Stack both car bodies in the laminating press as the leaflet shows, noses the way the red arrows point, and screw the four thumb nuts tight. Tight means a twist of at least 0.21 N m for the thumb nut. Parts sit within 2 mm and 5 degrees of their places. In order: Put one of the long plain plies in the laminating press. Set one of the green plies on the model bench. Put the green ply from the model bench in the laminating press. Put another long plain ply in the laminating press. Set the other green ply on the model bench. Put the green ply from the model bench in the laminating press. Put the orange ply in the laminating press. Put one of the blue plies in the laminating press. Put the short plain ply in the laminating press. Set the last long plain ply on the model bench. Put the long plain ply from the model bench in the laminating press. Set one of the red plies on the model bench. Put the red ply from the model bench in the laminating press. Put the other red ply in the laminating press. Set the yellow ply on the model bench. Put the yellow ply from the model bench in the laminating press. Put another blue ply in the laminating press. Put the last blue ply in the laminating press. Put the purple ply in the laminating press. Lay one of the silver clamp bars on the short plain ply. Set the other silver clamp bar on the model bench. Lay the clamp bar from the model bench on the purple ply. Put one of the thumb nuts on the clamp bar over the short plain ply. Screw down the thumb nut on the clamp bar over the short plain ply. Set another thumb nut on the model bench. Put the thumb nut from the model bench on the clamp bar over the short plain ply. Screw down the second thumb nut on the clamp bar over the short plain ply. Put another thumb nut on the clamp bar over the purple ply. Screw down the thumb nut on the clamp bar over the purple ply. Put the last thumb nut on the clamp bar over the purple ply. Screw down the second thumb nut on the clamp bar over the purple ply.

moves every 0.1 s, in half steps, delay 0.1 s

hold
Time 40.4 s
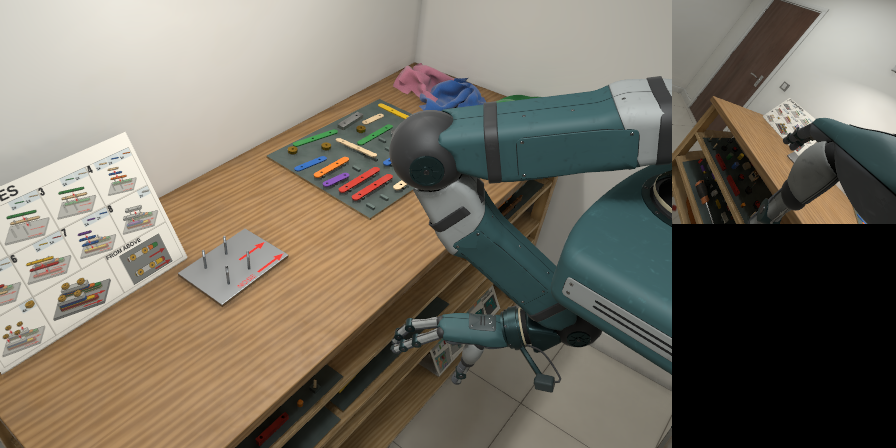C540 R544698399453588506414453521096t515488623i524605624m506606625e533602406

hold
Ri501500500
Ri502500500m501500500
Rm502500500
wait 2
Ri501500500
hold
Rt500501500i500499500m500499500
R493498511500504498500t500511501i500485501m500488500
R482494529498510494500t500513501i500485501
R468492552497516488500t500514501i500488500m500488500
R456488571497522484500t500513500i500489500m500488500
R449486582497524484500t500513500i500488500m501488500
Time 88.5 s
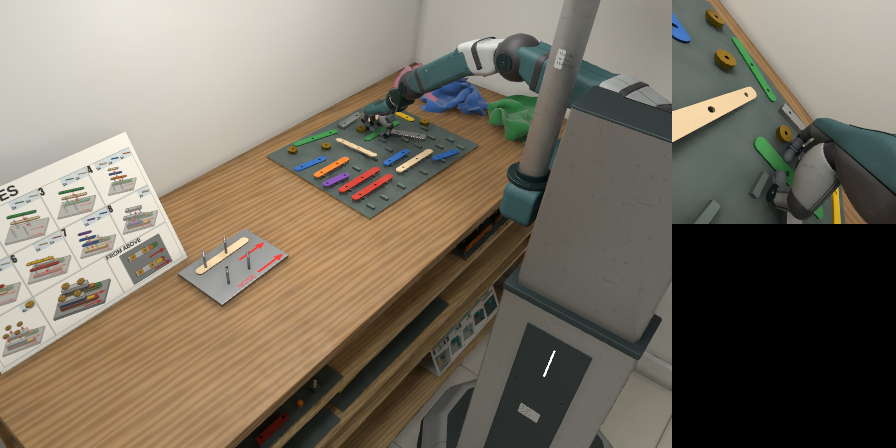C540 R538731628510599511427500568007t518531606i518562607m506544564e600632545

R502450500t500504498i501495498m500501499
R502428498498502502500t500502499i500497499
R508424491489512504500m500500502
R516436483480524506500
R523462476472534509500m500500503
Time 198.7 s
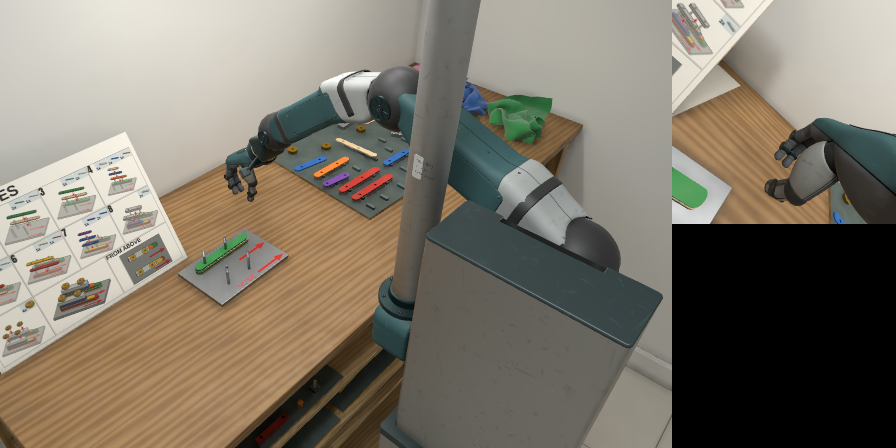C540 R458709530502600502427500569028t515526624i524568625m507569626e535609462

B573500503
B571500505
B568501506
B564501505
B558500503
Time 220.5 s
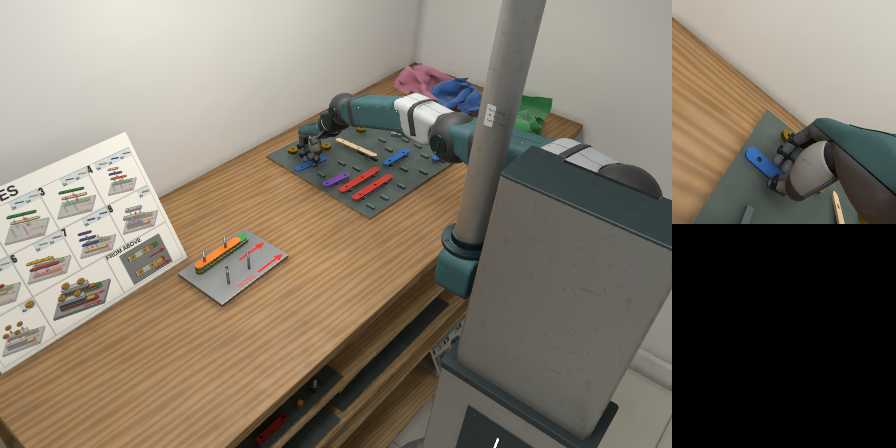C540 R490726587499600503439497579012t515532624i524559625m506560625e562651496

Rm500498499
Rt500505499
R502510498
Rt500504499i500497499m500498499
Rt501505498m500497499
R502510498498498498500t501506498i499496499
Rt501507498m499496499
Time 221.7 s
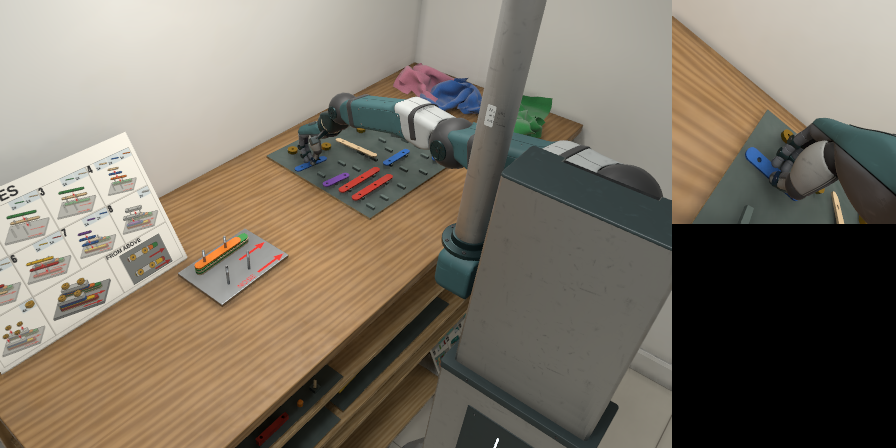C540 R490726587500600504438497578005t515536623i523555625m506558625e563654496

R500494500500500500500e495472505
R502482498
R501452494
R501430484500498500500
R495436452498494500500
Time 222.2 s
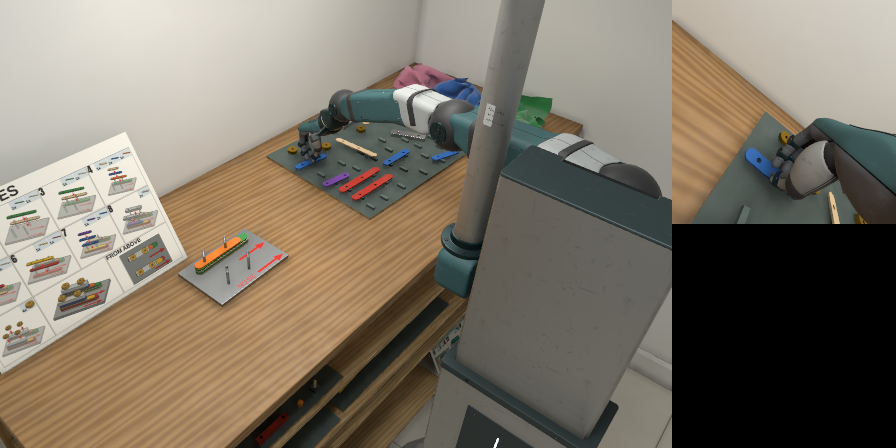C540 R490722586500600504438497578005t515537623i523555625m506558625e561642497

R492460417498492500500
R489474394498488500500
R489482385498486500500
R489486383498486500500
R487488383498486500500
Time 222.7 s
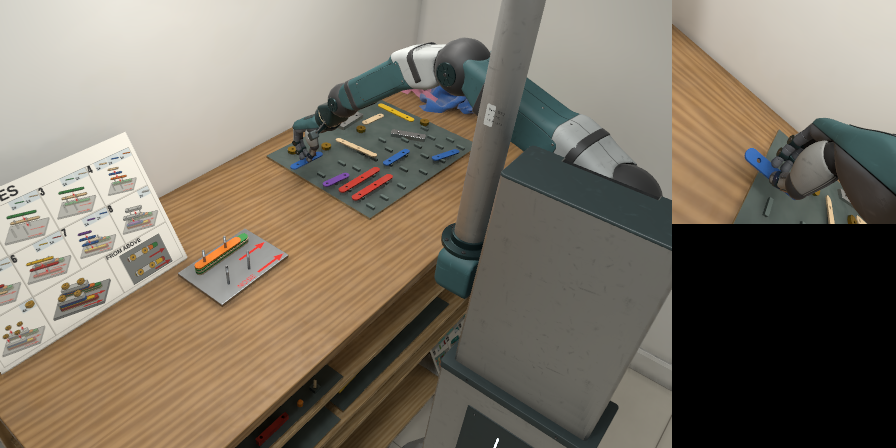C540 R488711566499600504432497573005t515537623i523555625m506558625e559611490

R487488385498486500500
R485488391498486500500
R488490408498488498500
R490494429498490498500
R494498458
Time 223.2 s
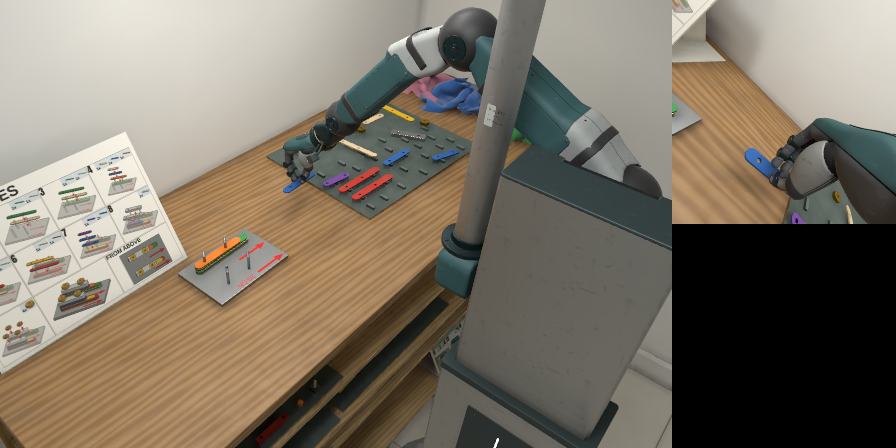C540 R484708536499600504423497564005t515537623i523555625m506558625e557594477

R495500483500498500500
hold
hold
hold
hold
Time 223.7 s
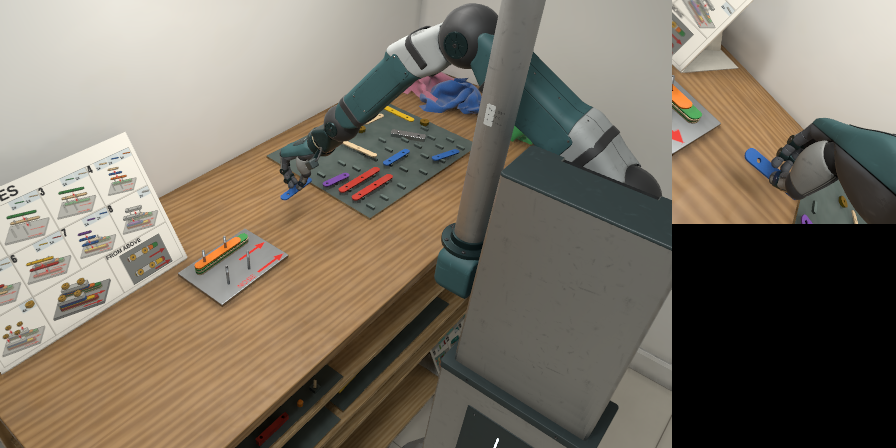C540 R483708533499600503422497562005t515537623i523555625m506558625e556593476

B498500500
B490500499
B478500498
R499498496 B465500497
B454500496
B445500495
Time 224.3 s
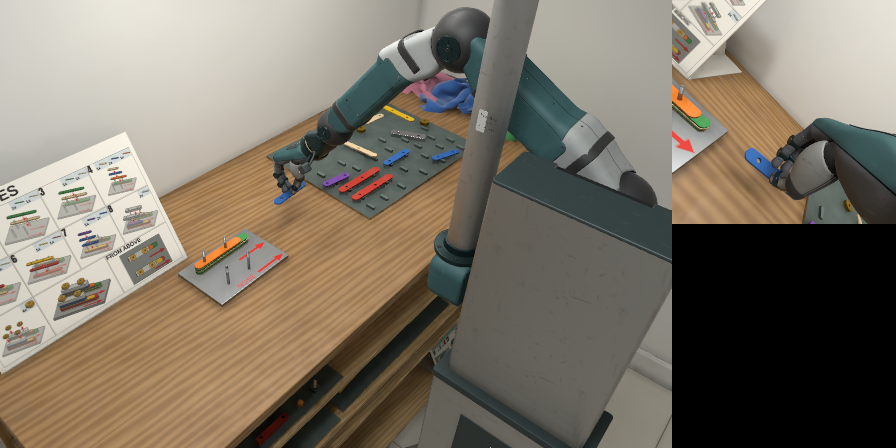C540 R478708527499600503422497563005t515537623i523555625m506558625e551593470

R500500500 B438500495
B434500494
B433501494
B434501494
B438500496
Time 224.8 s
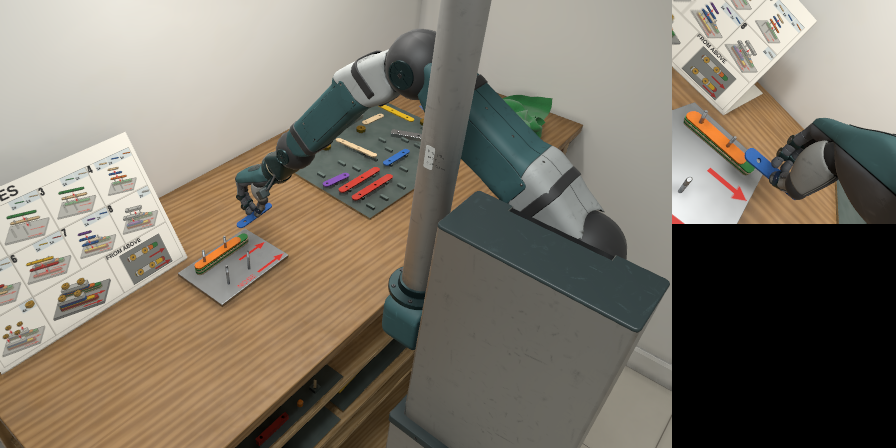C540 R458708503499600503424497564005t515537623i523555625m506558625e527593441

B445500497
B453500496
B463500496
B475500498
B489500499
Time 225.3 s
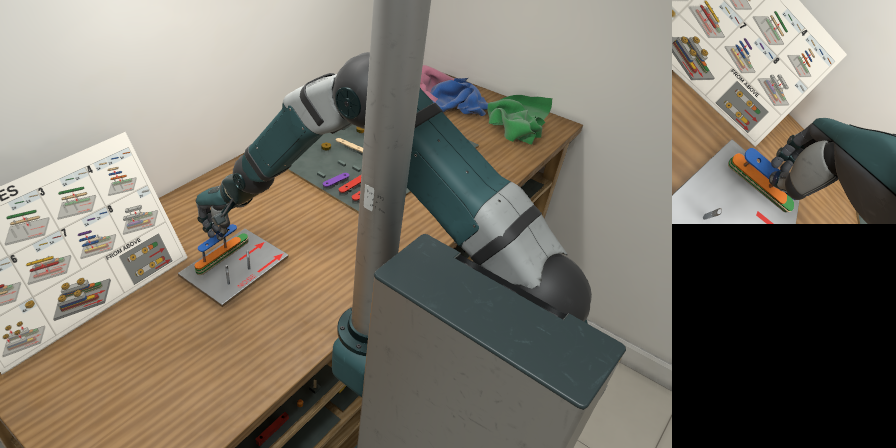C540 R442708485499600504424497565005t515537623i523555625m506558625e513593425

hold
hold
hold
hold
hold
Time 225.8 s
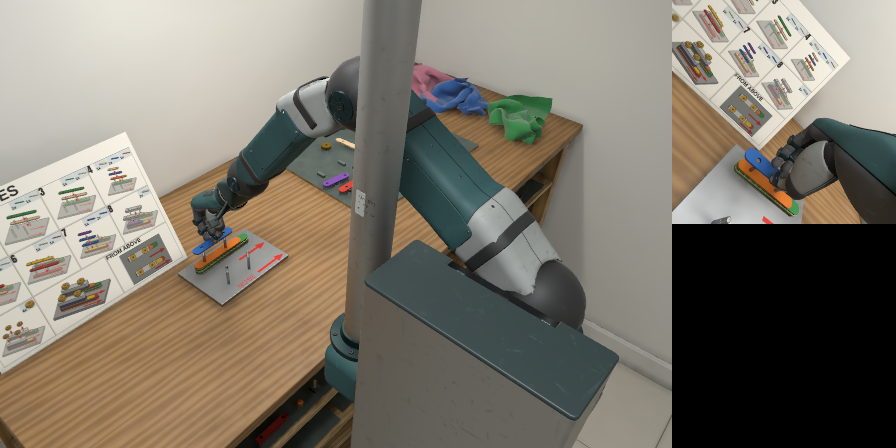C540 R442708485499600503424497565005t515537623i523555625m506558625e512593425

hold
R500506514
R496512524502502500500
R496516522
R500518514502500502500
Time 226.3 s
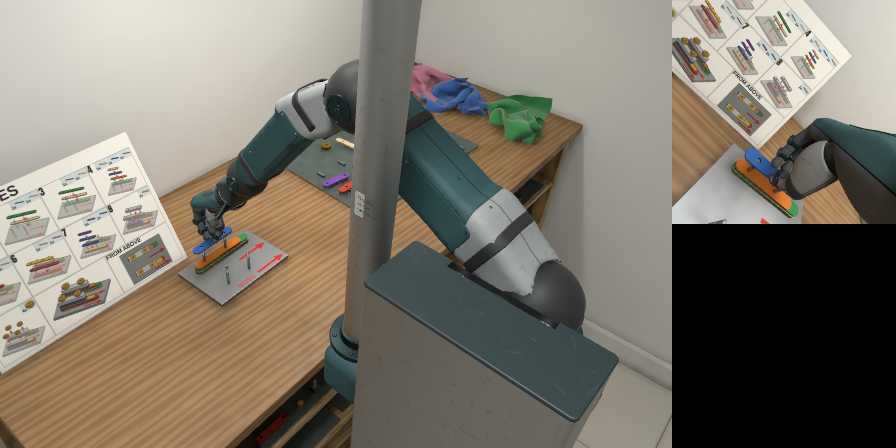C540 R441709487499600504425497566005t515537623i523555625m506558625e512595426

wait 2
R500500500
R500500500500500500500
hold
R502502500
R502506500
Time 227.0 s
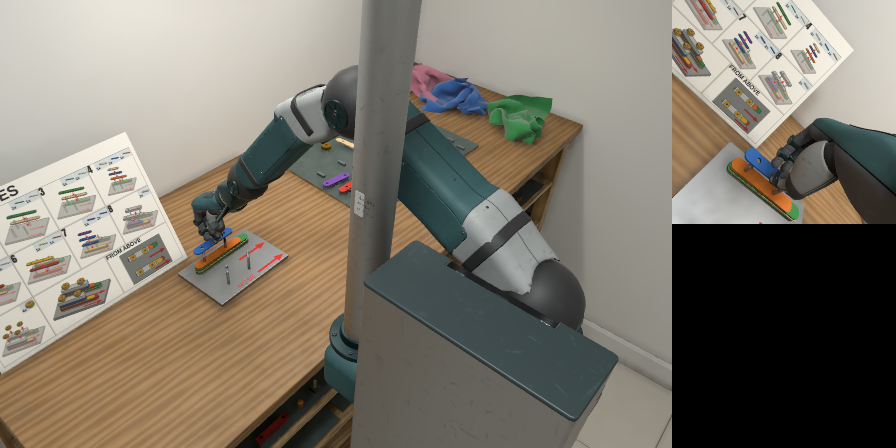C540 R441711489499600505425496566005t515537623i523555625m506558625e511598427

hold
R500506500
hold
R500502500
R500500500
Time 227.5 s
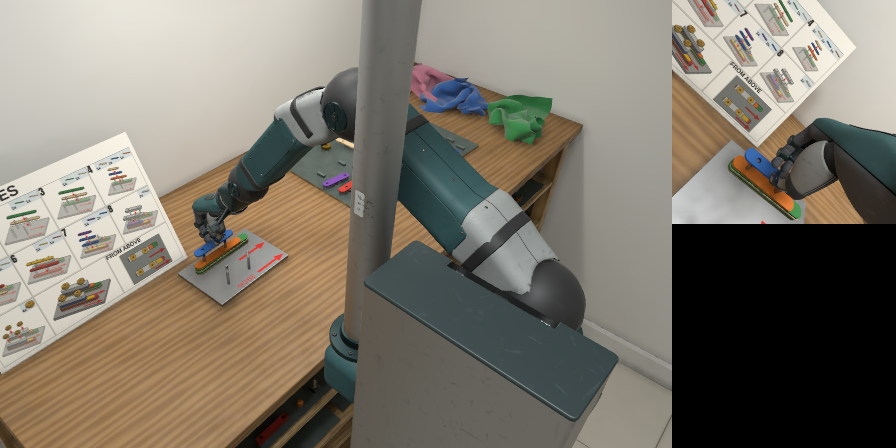C540 R441713489499600505425496566005t515537623i523555625m506558625e511598428

R502502498
hold
R500500500
R500502500
R500504500
hold
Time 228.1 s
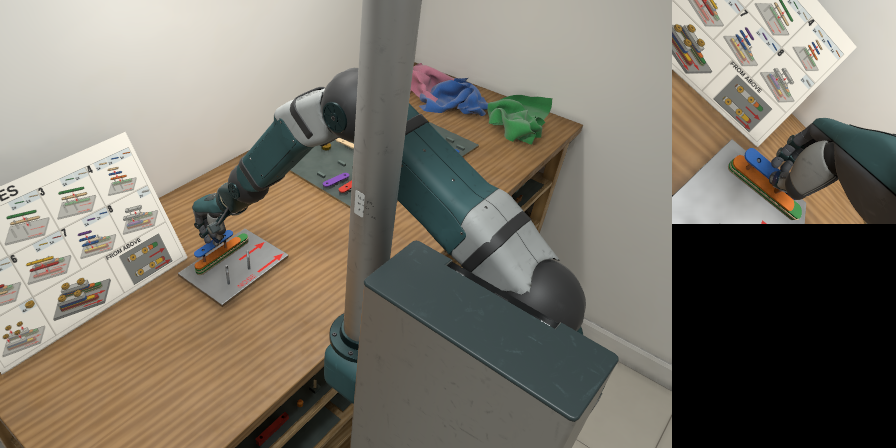C540 R441713489499600505425496566005t515537623i523555625m506558625e511599428

hold
hold
R500504500
R500510500
R500512500
R500510500
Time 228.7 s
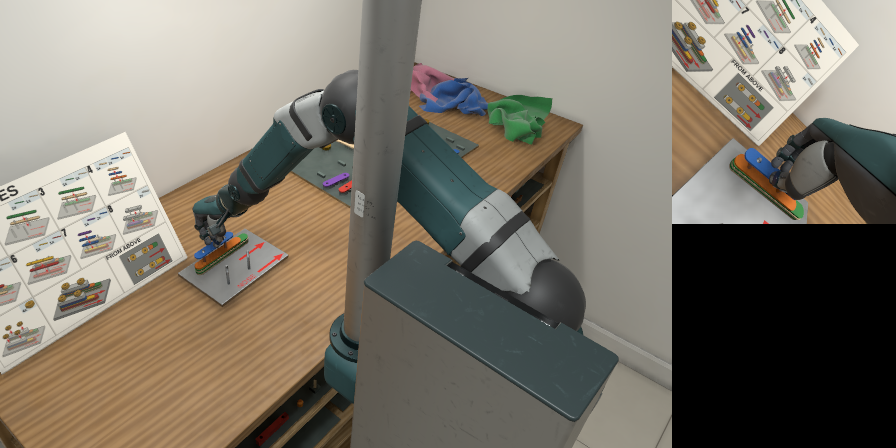C540 R441715489499600505425496566005t515537623i523555625m506558625e510600428

R500508500
R500508500
hold
R500504498
hold
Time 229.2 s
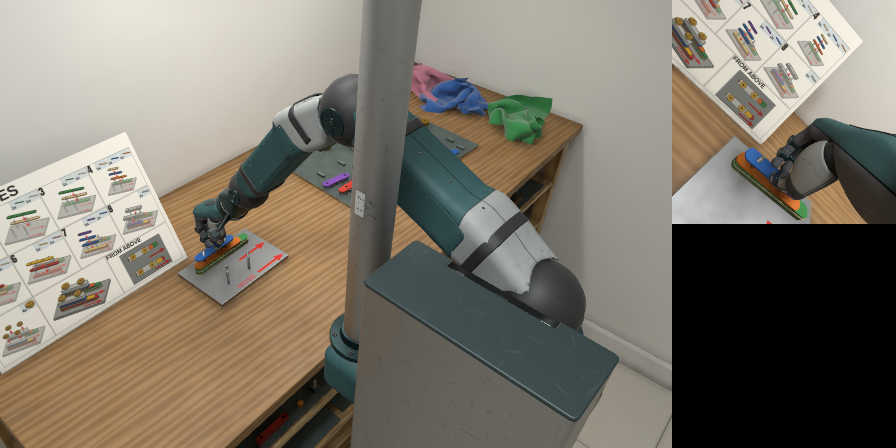C540 R441716489499600505425496566005t515537623i523555625m506558625e510601429

hold
hold
hold
R502510500
R502518500
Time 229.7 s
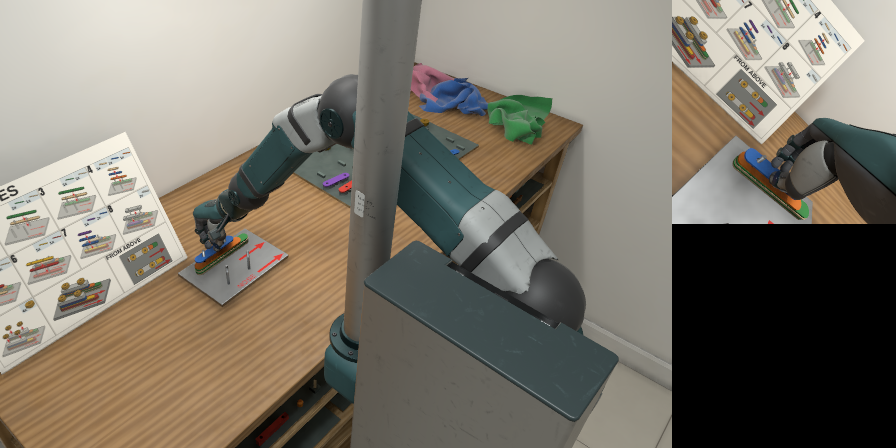C540 R441717489499600505425496566005t515537623i523555625m506558625e510601429

R500516500
R500508500
hold
hold
hold
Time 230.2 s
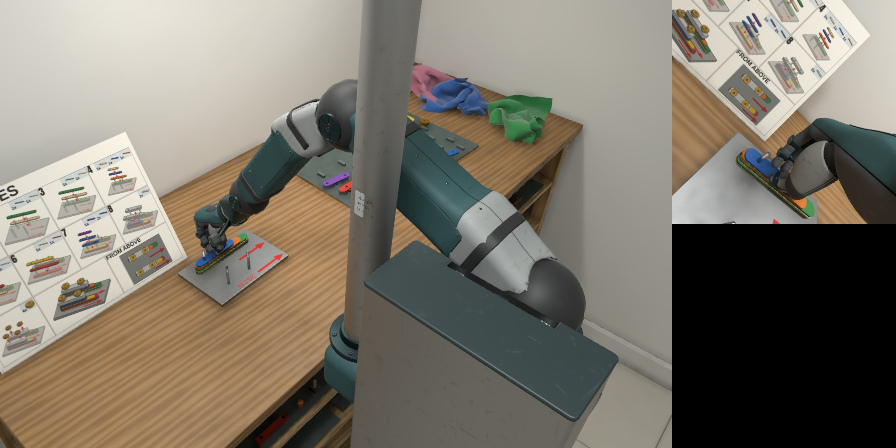C540 R441720489499600505425496566005t515537623i523555625m506558625e509603429

R500500500t501504499i500500499m500499499
Rt500498500i500505500m501503500
Rt500493501i501509501m501506501
Rt500492501
hold
Rm500501500
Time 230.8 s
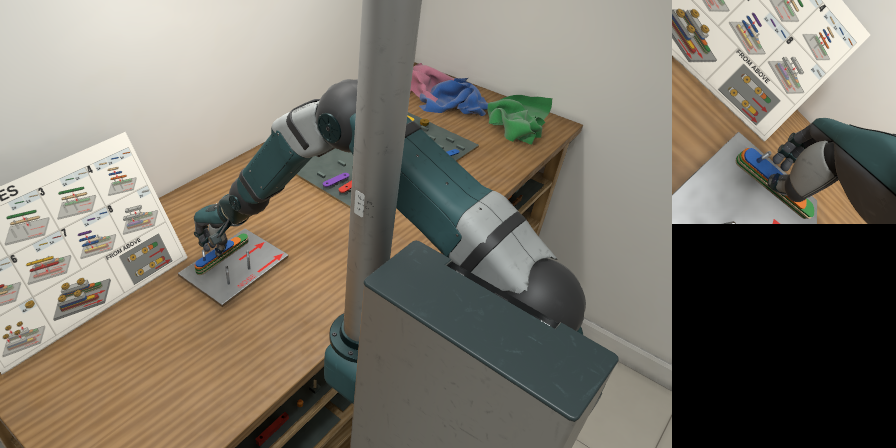C540 R441720489499600505425496566016t515532624i524563625m507563625e509603429

hold
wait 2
R500496500
R500478500
R504458503
R514444516500504500500
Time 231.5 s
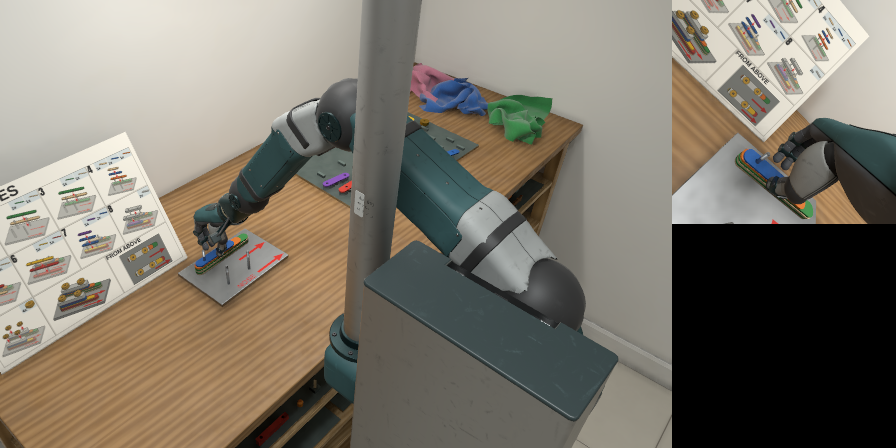C540 R441717489499600505425496566020t515529624i524564626m507564625e510600428

R527444535500508500500
R543464560500512500500
R557488576498516500500
R563500585498518500500
R567502588500518500500
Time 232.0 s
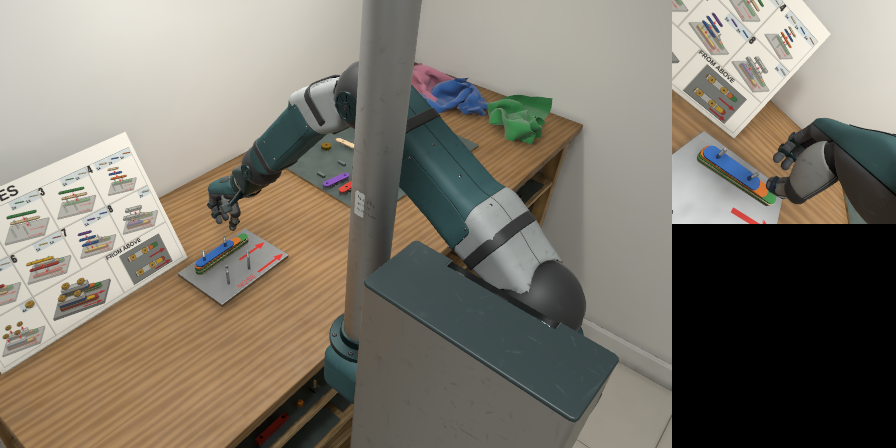C540 R451708502499600504432496573020t515529624i524564626m507564625e518597433

R567500588500516500500
R567502588500516498500
R566500590500516500500
R567502588500516500500
R567500588500516500500
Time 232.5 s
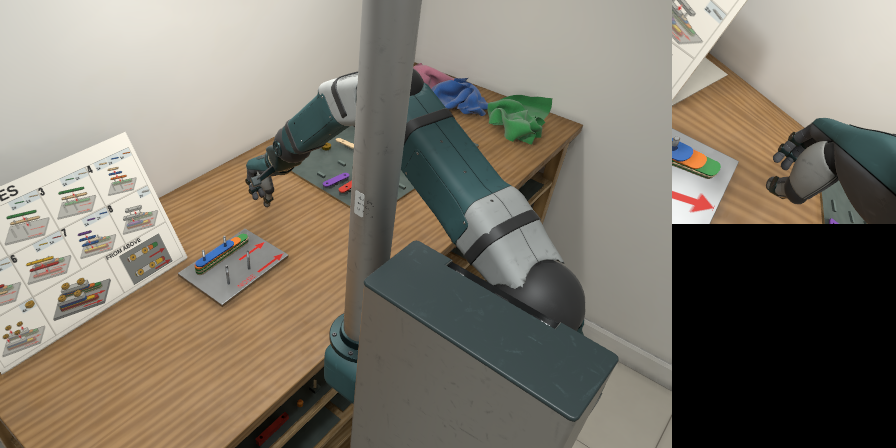C540 R468709525500600504444497583020t515529624i524564626m507564625e526604442

R567502586500516500500
R567502588500514500500
R565500588500514500500
R563500583502514500500
R558500576502512500500
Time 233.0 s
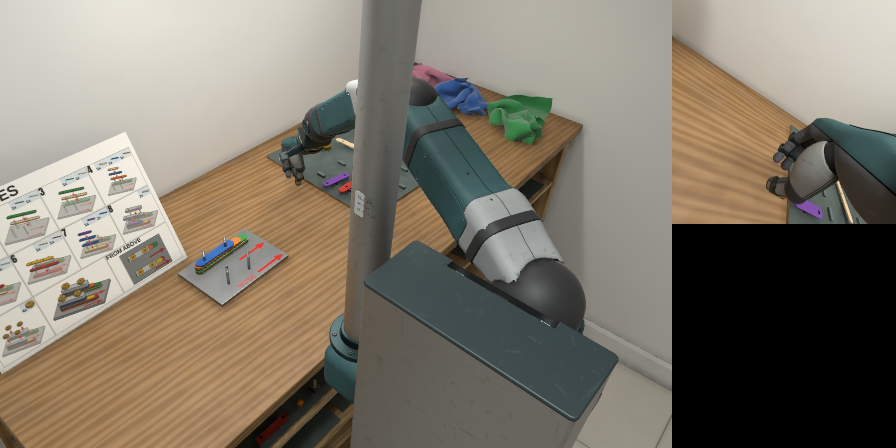C540 R484709544501600503455498589020t515529624i524564626m507564625e532613450

R549500563502510500500
R537500549500508500500
R522500528
hold
hold
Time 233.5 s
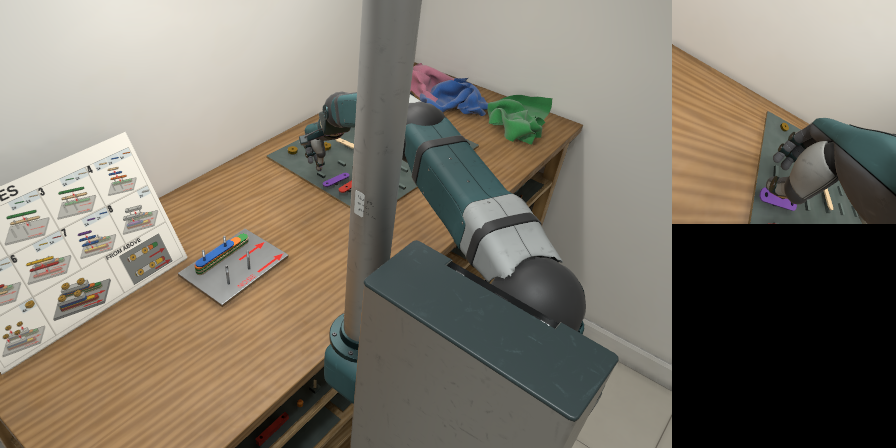C540 R495709559501600503462498593020t515529624i524564626m507564625e537625455

hold
B501500500
B506500500
B513500501
B521500501
